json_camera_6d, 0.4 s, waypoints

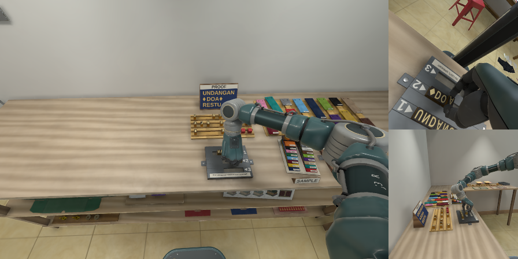R 157 122 686, 0 53 85, 5 85 -53, 5, tips 15 33 124, 15 62 125, 7 45 63, -10 42 57, -22 41 51. Base. Camera 651, 0 -62 -78
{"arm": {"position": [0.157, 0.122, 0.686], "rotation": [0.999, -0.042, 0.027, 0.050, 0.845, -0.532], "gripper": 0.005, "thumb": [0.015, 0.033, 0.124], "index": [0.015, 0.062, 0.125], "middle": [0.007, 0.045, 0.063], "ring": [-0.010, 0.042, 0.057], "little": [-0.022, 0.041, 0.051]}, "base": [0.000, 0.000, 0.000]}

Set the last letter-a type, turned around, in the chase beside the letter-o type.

{"arm": {"position": [0.158, 0.121, 0.692], "rotation": [0.999, -0.046, 0.024, 0.051, 0.764, -0.643], "gripper": 0.000, "thumb": [0.016, 0.043, 0.121], "index": [0.016, 0.054, 0.122], "middle": [0.007, 0.045, 0.064], "ring": [-0.010, 0.042, 0.057], "little": [-0.021, 0.041, 0.052]}, "base": [0.000, 0.000, 0.000]}
